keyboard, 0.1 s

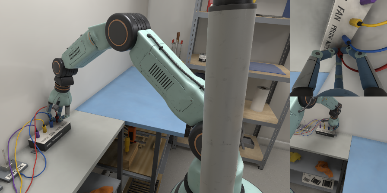R -354 495 771, -23 97 2, -90 -23 36, 8, tips 0 -10 146, 11 8 146, -10 7 146. Base. Camera 556, 3 42 91, 100 -7 0

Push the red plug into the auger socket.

> f2 z26
